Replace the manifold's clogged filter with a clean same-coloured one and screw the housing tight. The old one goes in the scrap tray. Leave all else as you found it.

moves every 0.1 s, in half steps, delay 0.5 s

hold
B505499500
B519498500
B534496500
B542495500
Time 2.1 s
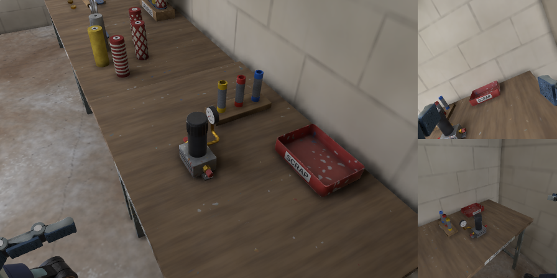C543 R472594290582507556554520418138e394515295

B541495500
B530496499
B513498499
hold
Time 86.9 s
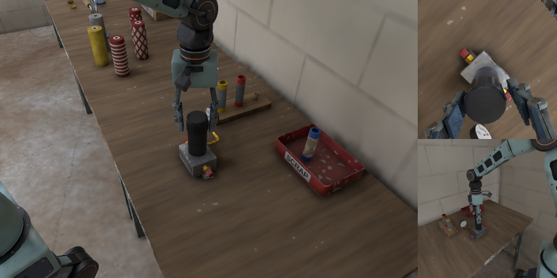C543 R496630403500600500400500491063e434522352

R500500500498392501500
R500500500500392500500
R500500500500392500500
R500500500500410500500
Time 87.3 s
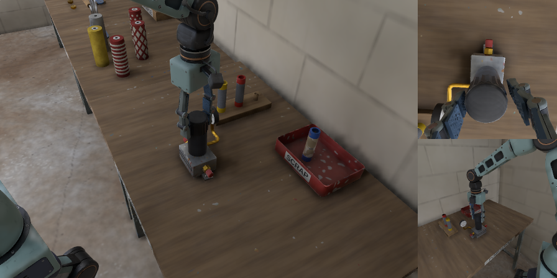C543 R496630403500600500440500420063e437522350

R500500500500436500500
R500500500500454500500
R500502500500458500500e515506487
R500504500498460501500e538514464
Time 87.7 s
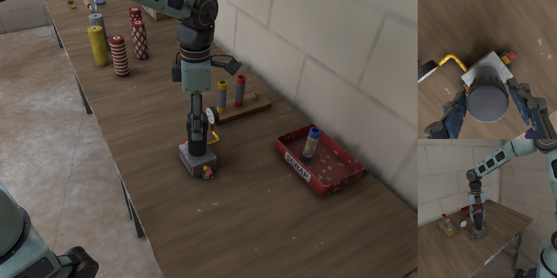C543 R496630403500600500518500402063e439522347

R502500499500468500500e549520451
R503498498501484502500
R500498500
R498500504500500500500
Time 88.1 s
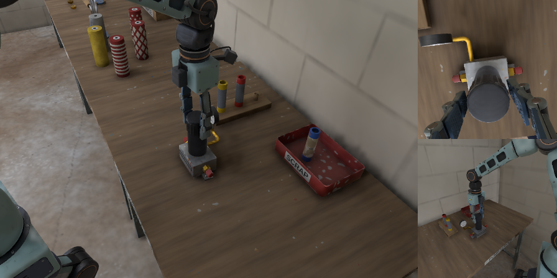C543 R496630403501600500562499421063e441523344

R498500501500500500473
hold
hold
hold
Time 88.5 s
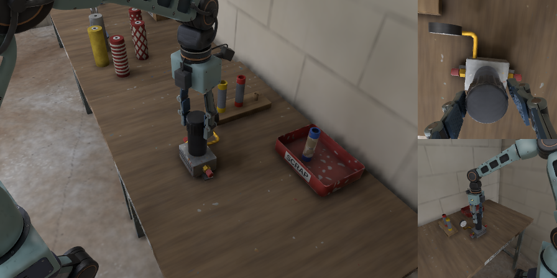C543 R496630403500600500576500435063e448526337

R498500501500518500500
R498500501500560500500
R498500501502594499500
R498500501502606499500
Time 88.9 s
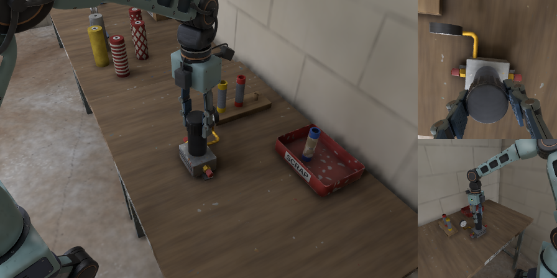C543 R496630403500600500576500435052e448526337

R498500501502610499500
R498500501500610500500
R498500501500610500500
R498500501502608499500
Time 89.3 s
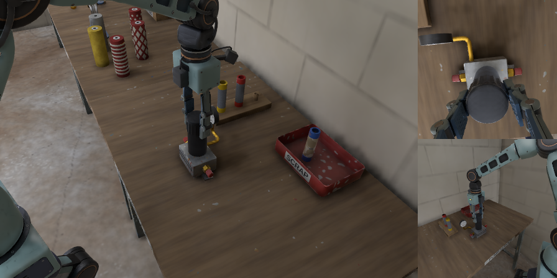C543 R496630403500600500553500415052e447525338

R497500499502608499500
R497500499502608499500
R497500499502608499500
R497500499500610500500
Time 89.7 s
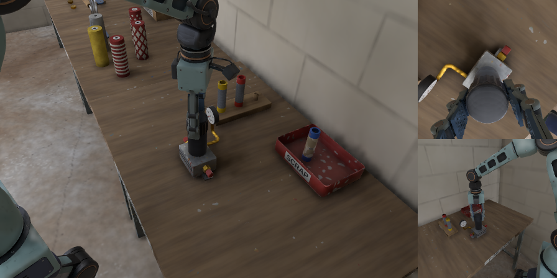C543 R496630403500600500473500404052e443523343

R497500499500608500500
R496500501499608498500
R494500499499608498500
R494500499500610500500
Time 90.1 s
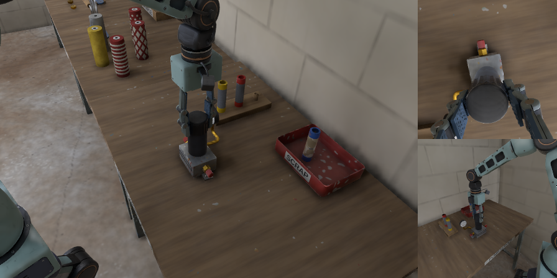C543 R497630403500600500411500455052e440523346

R494500499500608500500
R494500499500606500500
R494500502500610500500
R494500502501608502500
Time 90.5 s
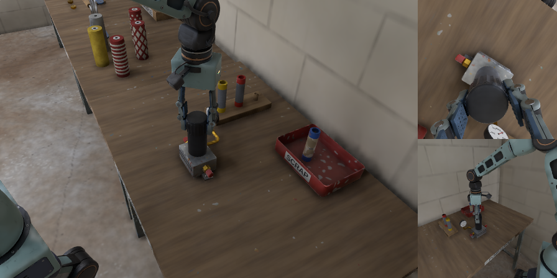C543 R497630403500600500406500535052e437522350

R494500502501608502500
R494500502501608502500
R494500502501610502500
R494500502501608502500
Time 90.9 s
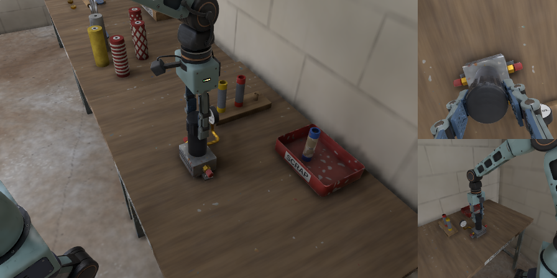C543 R497630403501600500462500593052e434522353

R494500502500608500500e492500506
R494500502500610500500
R494500502502608499500
R494500502502608499500
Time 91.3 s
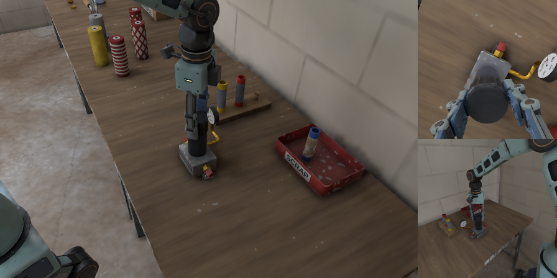C543 R497630403500600500543500590052e432522356

R495500503500608500500
R495500503500608500500
R495500503500598500500
R495500503500570500500
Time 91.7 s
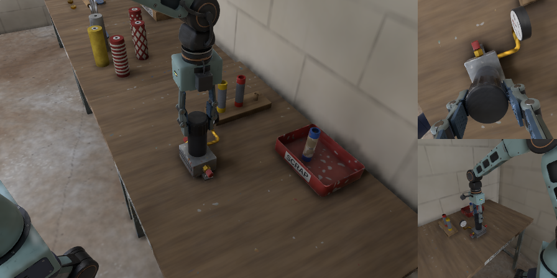C543 R497630403500600500596500529052e431522358

R495500503500548500500
R495500503500542500500
R495502503500540500500e486504522
R494502502498538501500e470512548
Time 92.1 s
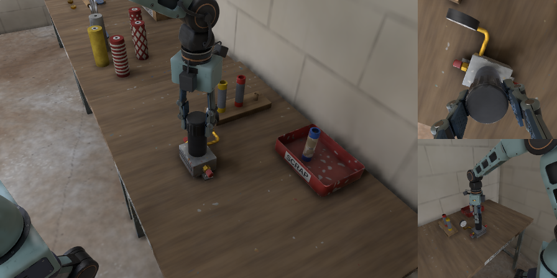C543 R497630403500600500587500450052e428522361

R495500503500524500500e472512544
hold
hold
hold
